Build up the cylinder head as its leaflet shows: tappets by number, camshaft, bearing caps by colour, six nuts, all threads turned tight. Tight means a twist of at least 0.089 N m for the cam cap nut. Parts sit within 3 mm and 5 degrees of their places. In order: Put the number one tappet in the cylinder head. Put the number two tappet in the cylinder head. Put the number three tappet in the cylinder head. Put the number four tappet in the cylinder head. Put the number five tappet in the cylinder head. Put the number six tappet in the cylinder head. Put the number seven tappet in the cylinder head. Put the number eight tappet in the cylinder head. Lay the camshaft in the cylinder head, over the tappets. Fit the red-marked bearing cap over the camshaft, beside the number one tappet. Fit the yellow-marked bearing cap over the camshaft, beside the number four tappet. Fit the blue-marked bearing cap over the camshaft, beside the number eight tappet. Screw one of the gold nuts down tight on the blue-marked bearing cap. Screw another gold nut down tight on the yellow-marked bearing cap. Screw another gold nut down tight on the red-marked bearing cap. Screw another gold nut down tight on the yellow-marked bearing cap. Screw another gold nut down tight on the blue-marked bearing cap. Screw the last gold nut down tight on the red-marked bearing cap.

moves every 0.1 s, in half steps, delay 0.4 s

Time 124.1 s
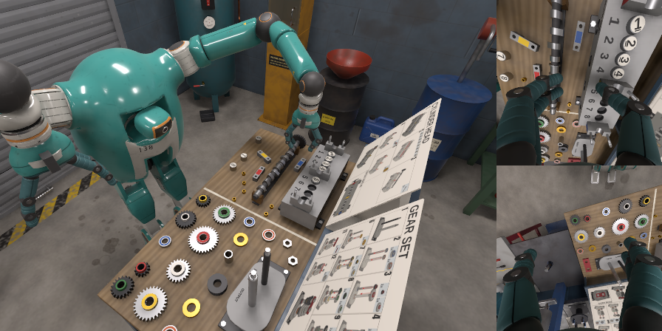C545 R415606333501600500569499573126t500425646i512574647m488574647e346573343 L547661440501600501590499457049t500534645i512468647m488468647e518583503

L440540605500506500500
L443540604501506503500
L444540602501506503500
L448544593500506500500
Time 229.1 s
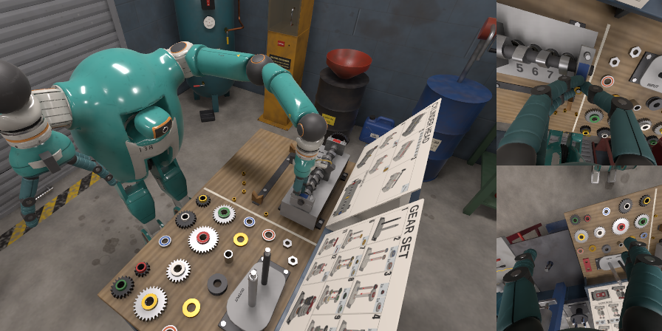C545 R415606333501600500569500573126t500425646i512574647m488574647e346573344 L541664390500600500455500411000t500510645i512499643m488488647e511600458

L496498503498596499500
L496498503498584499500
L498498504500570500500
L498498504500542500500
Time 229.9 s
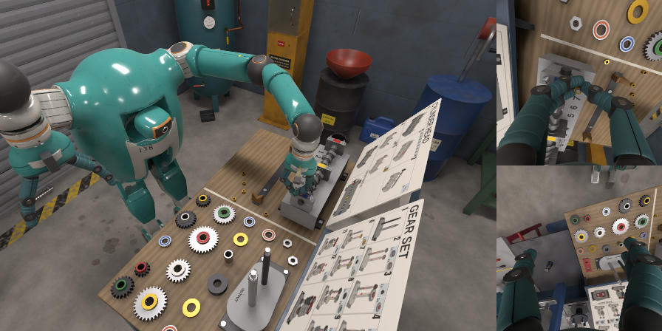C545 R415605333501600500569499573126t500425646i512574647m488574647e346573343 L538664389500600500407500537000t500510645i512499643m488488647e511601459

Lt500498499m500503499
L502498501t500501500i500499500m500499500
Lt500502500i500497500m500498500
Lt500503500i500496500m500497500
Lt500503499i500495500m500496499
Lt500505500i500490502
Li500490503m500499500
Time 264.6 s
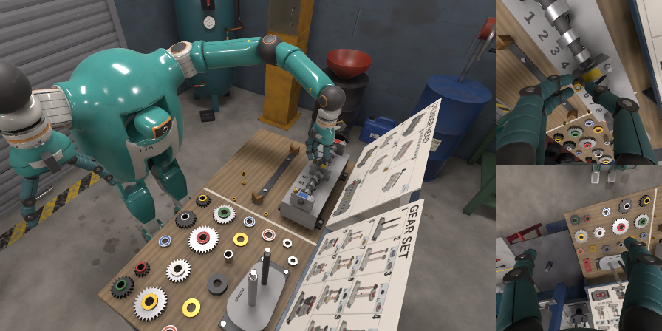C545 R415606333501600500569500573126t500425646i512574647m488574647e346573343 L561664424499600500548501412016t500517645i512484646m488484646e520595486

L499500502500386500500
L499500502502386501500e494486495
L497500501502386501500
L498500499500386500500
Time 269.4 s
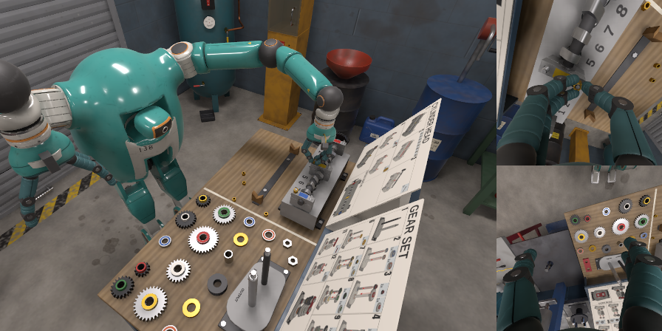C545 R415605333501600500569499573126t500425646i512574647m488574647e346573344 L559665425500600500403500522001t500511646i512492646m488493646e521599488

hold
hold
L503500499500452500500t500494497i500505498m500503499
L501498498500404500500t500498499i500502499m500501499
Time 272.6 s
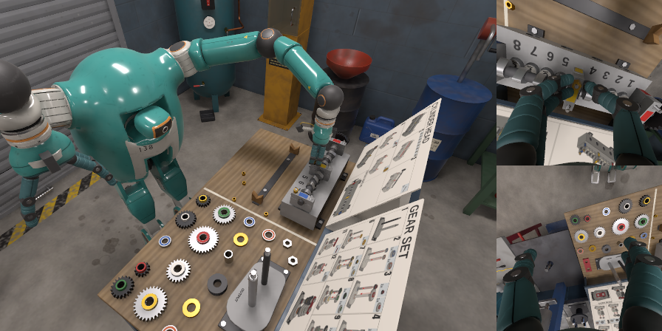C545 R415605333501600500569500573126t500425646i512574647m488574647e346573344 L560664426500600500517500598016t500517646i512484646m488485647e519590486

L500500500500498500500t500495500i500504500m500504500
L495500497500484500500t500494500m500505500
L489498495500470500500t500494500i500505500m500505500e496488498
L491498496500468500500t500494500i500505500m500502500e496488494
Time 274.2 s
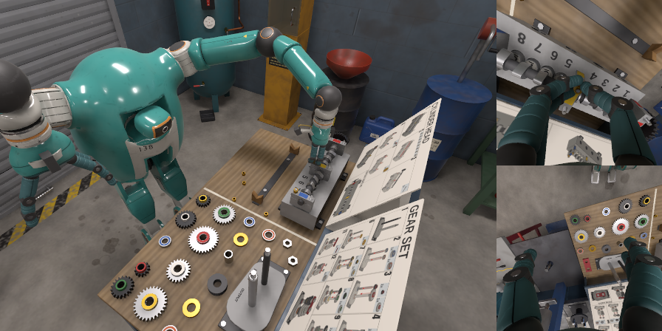C545 R415605333501600500569500573126t500425646i512574647m488574647e346573344 L558665425500600500521500598001t500510645i512497644m488487647e519589486

L505498503498614499500e502504501
L505498503500614500500
L506498501500614500500
L504498500498614499500
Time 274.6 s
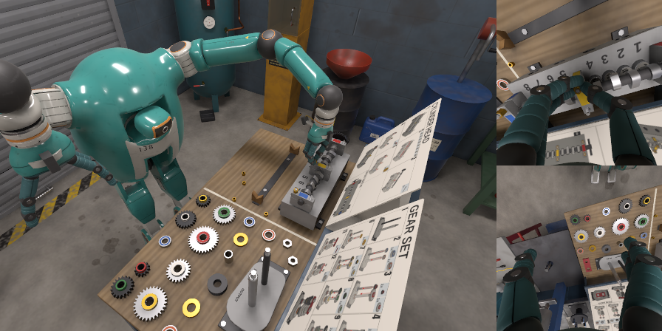C545 R415605333501600500569500573126t500425646i512574647m488574647e346573344 L560664426500600500588500548000t500509645i512498644m488487647e520592488

L505498498498614499500
L505498498500614500500
L504498497500614500500
L504498497498612499500
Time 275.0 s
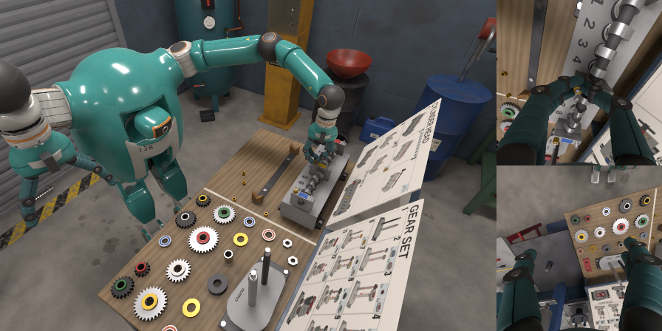C545 R415606333501600500569500573126t500425646i512574647m488574647e346573344 L561665426500600500593500465000t500509645i512498644m488487647e520594488

L502498496498614499500e500502496
L501498498498614499500
L499498497498614499500
L499498497499614497500
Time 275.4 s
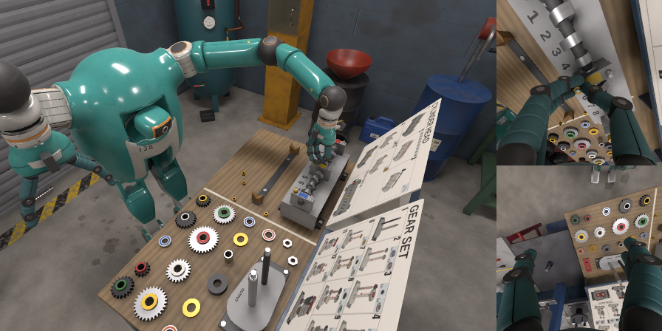C545 R415605333501600500569499573126t500425646i512574647m488574647e346573344 L562665425499600500534500406000t500510645i512498644m488487647e520596487

L499498497501614498500
L498498499500612500500
L497498501498610499500
L497498501498604499500
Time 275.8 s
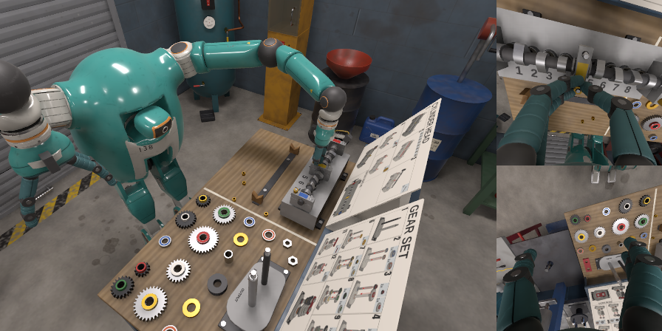C545 R415605333501600500569499573126t500425646i512574647m488574647e346573344 L561665424500600500451499413000t500510645i512499643m488488647e520598486

L499498502500596500500e499496502
L499498502500586500500
L499498502498572499500
L501498503498542499500
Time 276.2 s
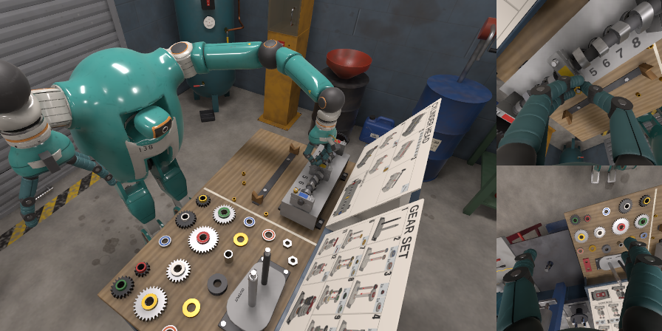C545 R415605333501600500569499573126t500425646i512574647m488574647e346573344 L560665423500600500402500478000t500510645i512499643m488488646e521599486

hold
hold
Lt500493497m500507498
Lt500497499m500502499
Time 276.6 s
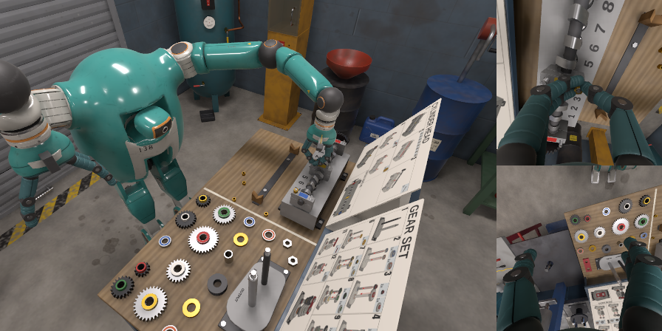C545 R415605333501600500569499573126t500425646i512574647m488574647e346573344 L559665423500600500407500536000t500510645i512499643m488488646e521599487

L504496502t500501500i500499500m500499500
Lt500502500i500497500m500498500
Lt500503499i500496500m500497499
Lt500503499i500495500m500496499
Lt500505499i500490502m500496500
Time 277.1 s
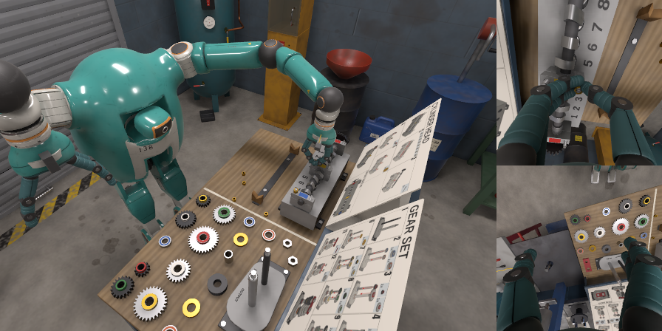C545 R415605333501600500569499573126t500425646i512574647m488574647e346573344 L559665423500600500408500538000t500511646i512499643m488488647e521599487

L500500500i500490503m500499501
Lt500502500i500492502
Li500495501
L500496500500494500500i500497501
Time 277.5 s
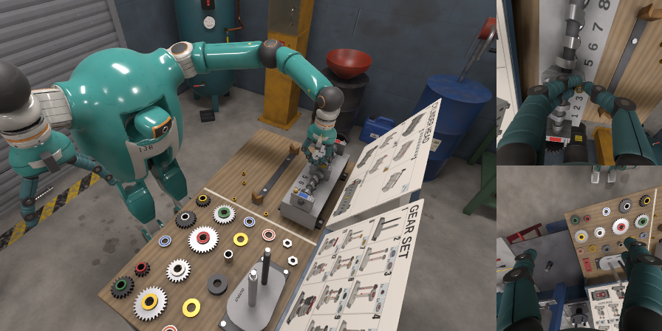C545 R415605333501600500569500573126t500425646i512574647m488574647e346573344 L559664423500600500407500538008t500515645i512495643m488485646e521599487

L503494499502452501500
L505492498502406501500
L505496498500386500500
L506498501501382498500
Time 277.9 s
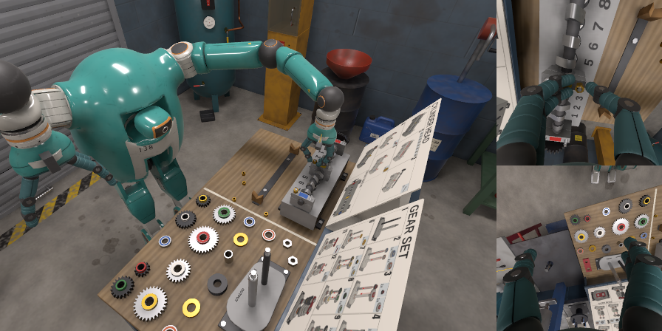C545 R415606333501600500569500573126t500425646i512574647m488574647e346573344 L559664423500600500407500538017t500518645i512485646m488483647e521599487

L506500505502380501500
L505500504502380501500e497490496
L505500504502382501500
L503498504500390500500
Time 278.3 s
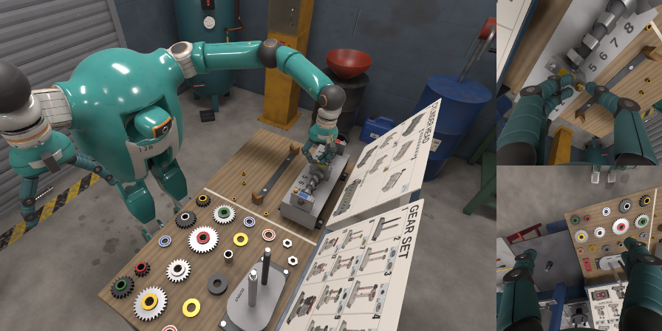C545 R415606333501600500569500573126t500425646i512574647m488574647e346573344 L560663423500600500402500481017t500518645i512484647m488484647e521598486

L502502505501432498500
L501500503501476498500
L500500500500496500500
hold
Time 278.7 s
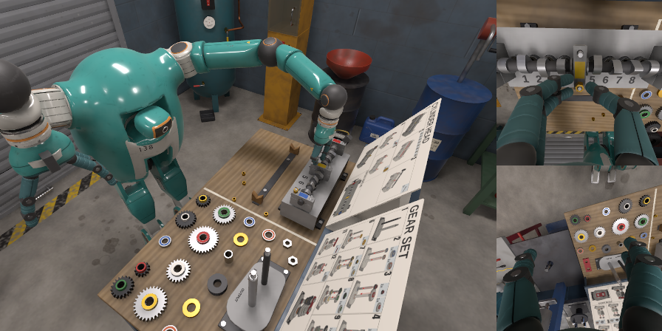C545 R415605333501600500569500573126t500425646i512574647m488574647e346573344 L562663424500600500454500411017t500518645i512484647m488484647e520597486

L500500500500504500500t500497500i500504500m500505500
L499504497500520500500t500496500i500505500m500506500
L497510496500538500500i500505500m500506500
L497508496500542500500t500496501i500505500m500506500
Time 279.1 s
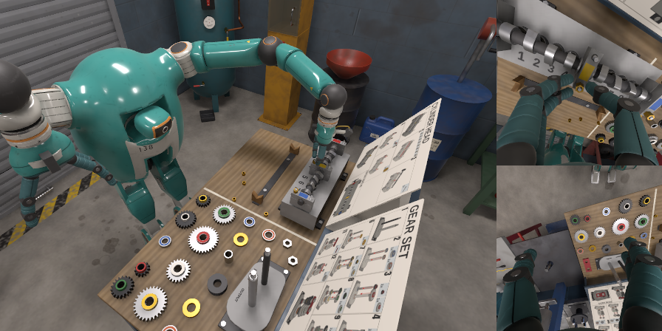C545 R415606333501600500569500573126t500425646i512574647m488574647e346573344 L562663425500600500484500401017t500518645i512484647m488484647e520596486

L499504497500536500500t500496500i500505500m500501499
L499500497500522500500t500501500i500505500
Li500505500m500500499
L500500500t500493498i500503498m500508498
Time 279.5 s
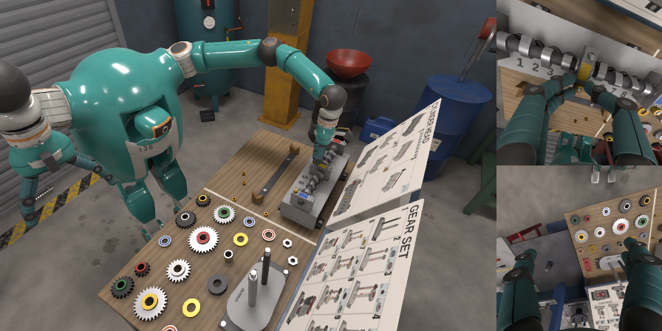C545 R415605333501600500569500573126t500425646i512574647m488574647e346573344 L562664424500600500469500405010t500515645i512488647m488488647e520597486

Lt500486495i500507496m500512496
Lt500489496i500504497m500510497
Lt500493497i500501499m500509497
Lm500510496
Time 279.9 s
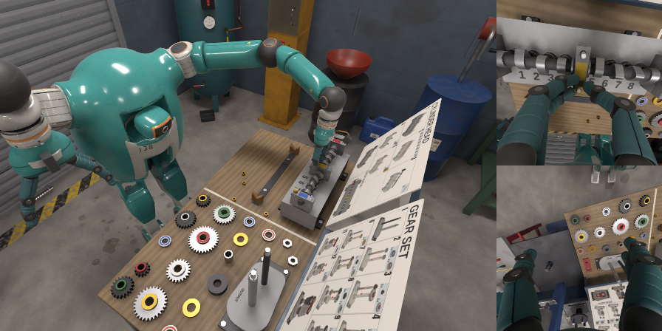C545 R415606333501600500569500573126t500425646i512574647m488574647e346573344 L561664424500600500453500412007t500514646i512493647m488487647e520598486

Lt500493497
hold
Lt500492497
Li500501500m500511496
L500500500500506500500t500491496
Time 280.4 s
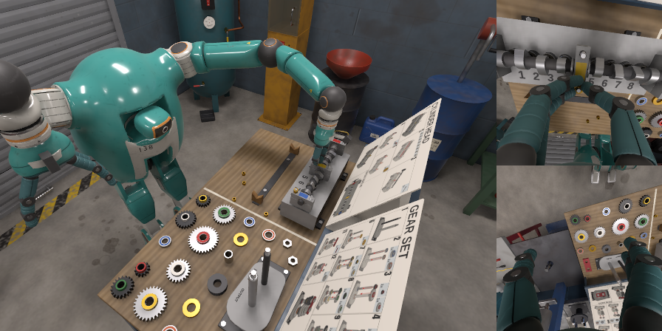C545 R415605333501600500569500573126t500425646i512574647m488574647e346573344 L561664424500600500453500412002t500512645i512497644m488488647e520598486

L498500499499540502500
L497500496499578502500t500490496i500501500m500512496
L497500496498596499500t500490495i500502499m500512495
L495500497498600499500t500490496e501498503
L494500499498600499500t500494498i500499501m500510496
L496502500500602500500t500493497i500499500m500511495
L496502500500600500500t500492496i500501499m500513494
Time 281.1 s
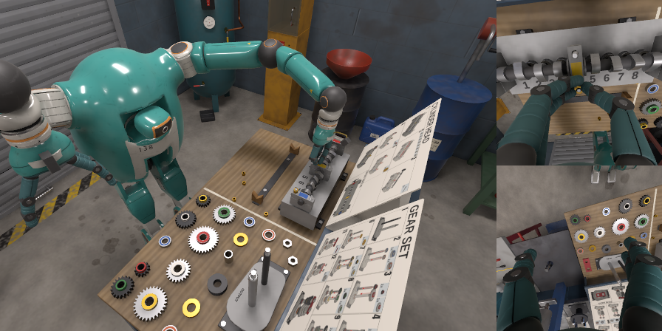C545 R415605333501600500569500573126t500425646i512574647m488574647e346573344 L561664423499600500429500430000t500511645i512498644m488489647e521599485

L494504504500598500500t500491496i500502499m500514494
L495504506500592500500
L495506506500582500500t500495498i500500501m500509497
L497508505500552500500t500500501i500497501m500504499
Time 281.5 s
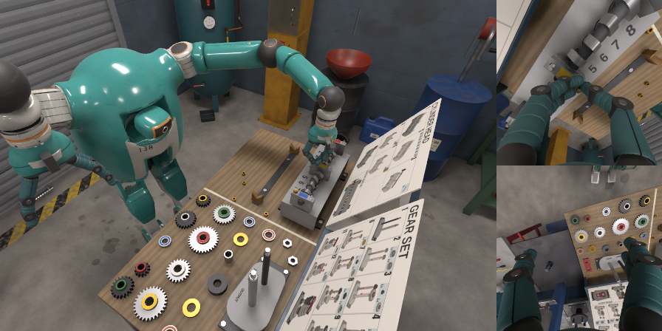C545 R415605333501600500569499573126t500425646i512574647m488574647e346573344 L560664423500600500400500498000t500510645i512498644m488488647e521599486

Lt500499500i500498501
L500508504501502503500i500499500
Lt500497499i500501500m500505499
hold
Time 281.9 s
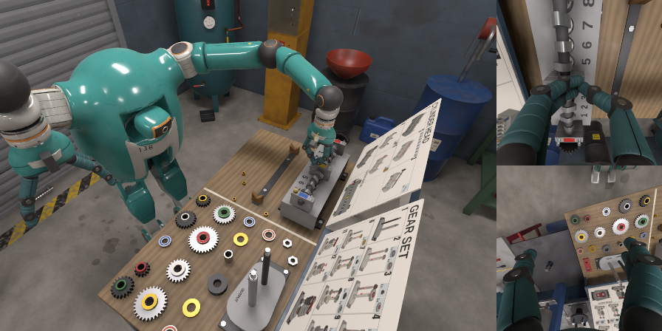C545 R415606333501600500569499573126t500425646i512574647m488574647e346573344 L559663423501600500422501562000t500507643i512498644m488492646e521600488

Lt500496498i500502499m500506498
L499508502t500500499i500498500m500503499
Lt500506501i500491501m500497500
Lt500510502i500487502m500492501
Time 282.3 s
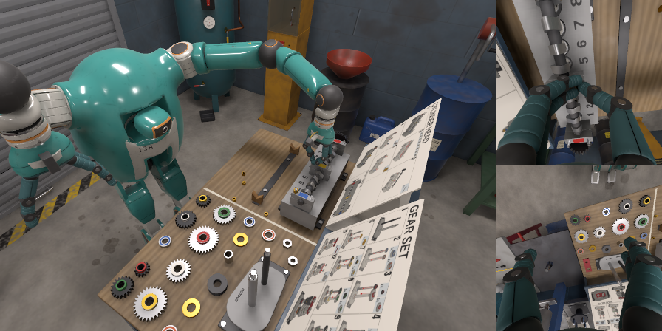C545 R415606333501600500569499573126t500425646i512574647m488574647e346573343 L559663423500600499427500568000t500507644i512497645m488492646e521600488

Lt500510502i500489502m500491501
Lt500509502m500492501
Lt500504501
Lt500501500m500499500
Lt500499500m500501500
L500500500
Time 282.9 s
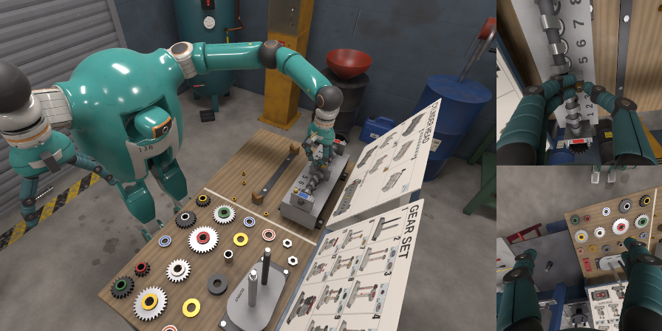C545 R415606333501600500569500573126t500425646i512574647m488574647e346573343 L559664424500600500427500568012t500515645i512486646m488486646e521600488

L500498500t500499500
L500496500
L500494500
hold
hold
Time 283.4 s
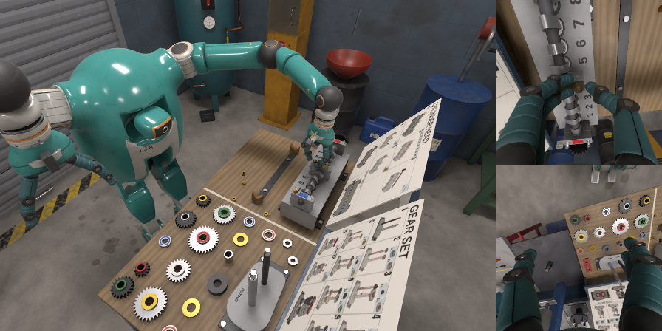C545 R415605333501600500569500573126t500425646i512574647m488574647e346573344 L559664423500600500427500568018t500518646i512484647m488483647e521600488

hold
L497480501500498500500t500508500i500491500m500492500
L489464504500490500500
L461472513501464498500e498470532
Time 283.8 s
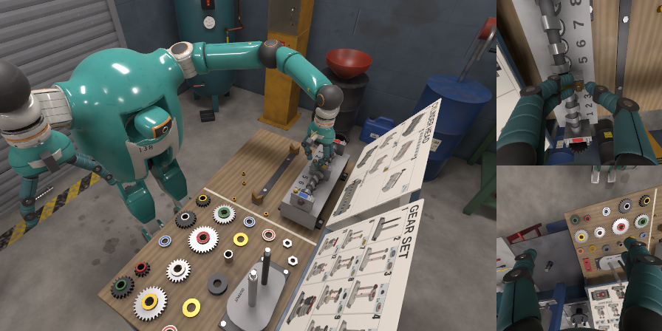C545 R415605333501600500569500573126t500425646i512574647m488574647e346573344 L559663423500600500427500568017t500518646i512484647m488483647e521600488

L431496525503438499500e500472553
L415520531502422501500
L410542533500414500500
L407550534500410500500
L405550533500410500500
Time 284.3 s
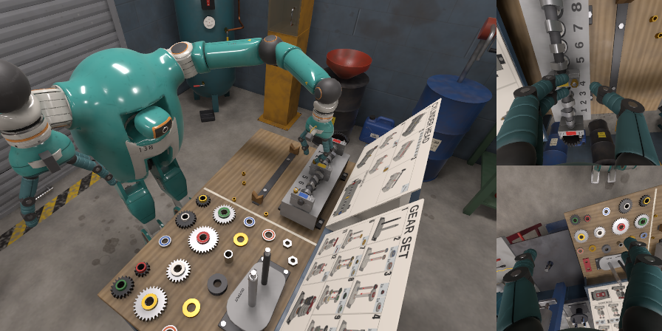C545 R415605333501600500569500573126t500425646i512574647m488574647e346573344 L555658425500600500419500558032t500525646i512476647m488476647e521596491

L405550533502408501500e498498528
L408550532502410501500e499500517
L409548530500412500500e500504515
L410550531498412499500e500510509
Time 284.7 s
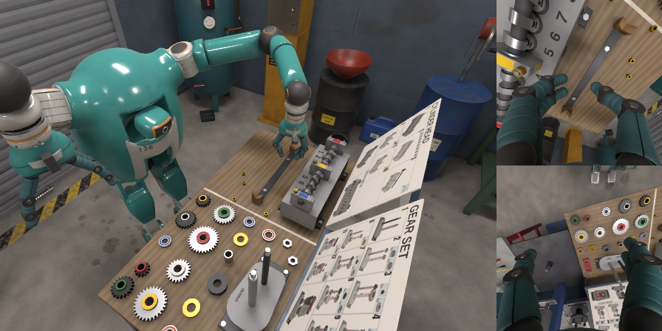C545 R415606333501600500569499573126t500425646i512574647m488574647e346573344 L535665431501600500400501500033t500526646i512475647m488475647e521594504

L418554530500420500500e504516502
L426558525499430502500e506524492
L451556515499452502500e506526487
L480548506500478500500
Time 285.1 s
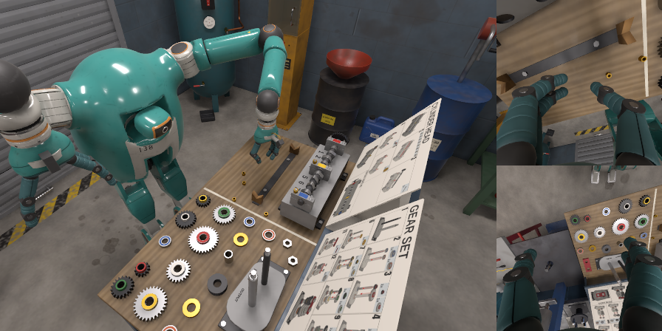C545 R415605333501600500569499573126t500425646i512574647m488574647e346573344 L514676438501600501422501438034t500526646i512475647m488475647e521594508

L495530502500492500500
hold
hold
hold
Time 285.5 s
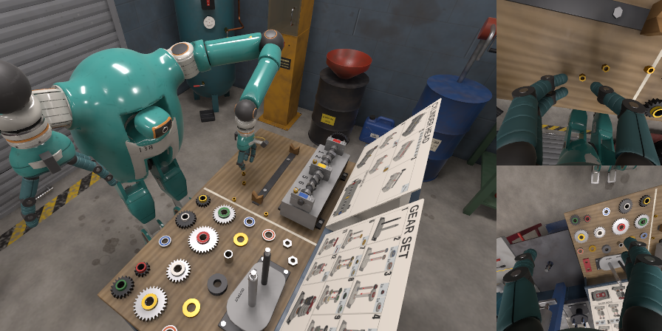C545 R415606333501600500569500573126t500425646i512574647m488574647e346573343 L499688443500600500461500408034t500526646i512475647m488475647e522599507

hold
L500504496
L499508493
L497512492
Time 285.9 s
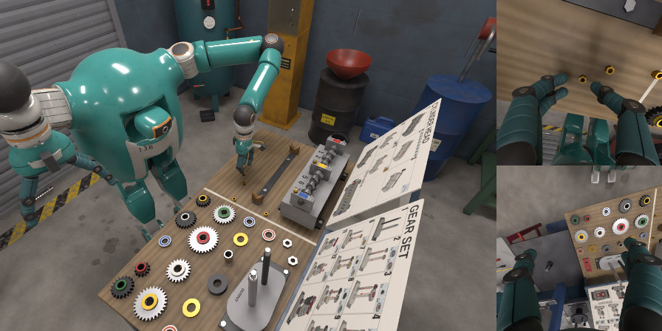C545 R415605333501600500569500573126t500425646i512574647m488574647e346573344 L498692444500600500464500407034t500526646i512475647m488475647e522601506

L496518494500498500500
L496524494
L497526496
L498520499
L500512500
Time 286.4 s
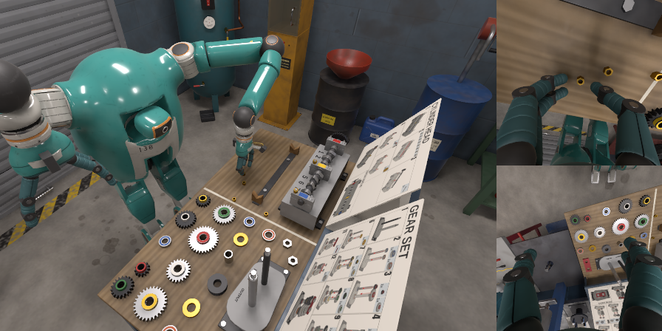C545 R415605333501600500569500573126t500425646i512574647m488574647e346573344 L498693442500600500464500407034t500526646i512475647m488475647e522602505

L500506500
L500504500
Lt500501500
L502504501500500500500
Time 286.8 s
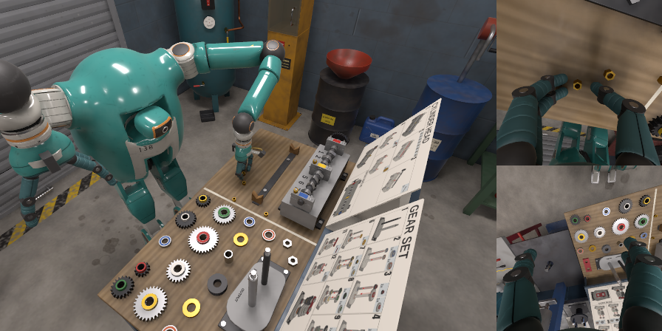C545 R415606333501600500569500573126t500425646i512574647m488574647e346573344 L497698442500600500465500406034t500526646i512475647m488475647e523605502

Lt500496500i500504500m500504500
Li500505500m500505500
hold
Lt500495500i500505500m500505500
Li500505500m500505500
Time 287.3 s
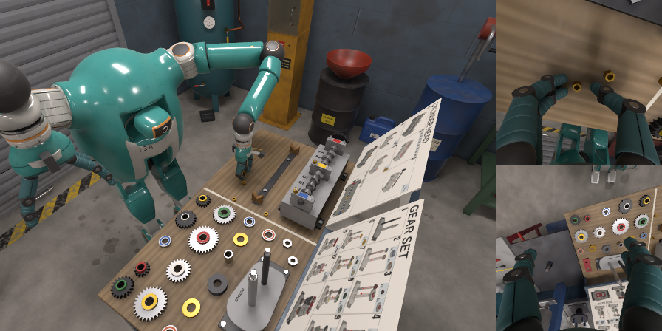C545 R415606333501600500569500573126t500425646i512574647m488574647e346573344 L497699441500600500465500406033t500525645i512475646m488475646e523606502

Lt500495500i500505500
Lt500495500i500505500m500505500
Lt500495500i500505500m500505500
Lt500495500i500505500m500505500
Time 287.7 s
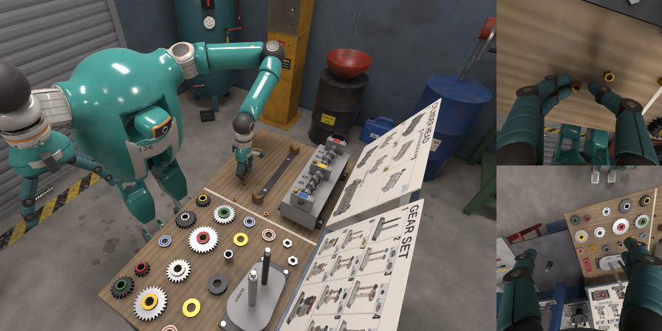C545 R415606333501600500569499573126t500425646i512574647m488574647e346573344 L497699441500600500465500406023t500521645i512481647m488481646e523606502

Lt500495500i500505500m500505500
Lt500495500i500505500m500505500
Lt500495500i500505500m500505500
Lt500500501i500505500m500505500
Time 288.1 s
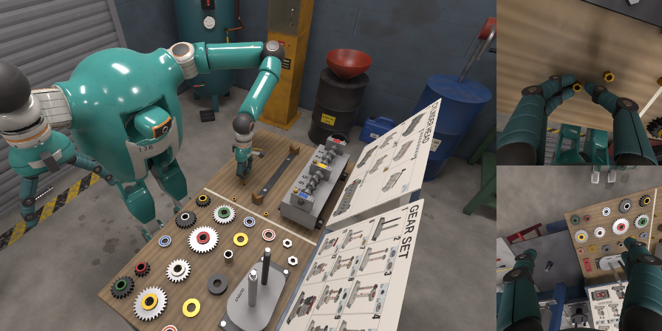C545 R415606333501600500569500573126t500425646i512574647m488574647e346573344 L497699441500600500465500406013t500516645i512486647m488486646e523606502

Lt500499500i500501500m500501500
Lt500495498i500503498m500503498
Lt500492496i500504497m500504497
Lt500490496i500506497m500506497
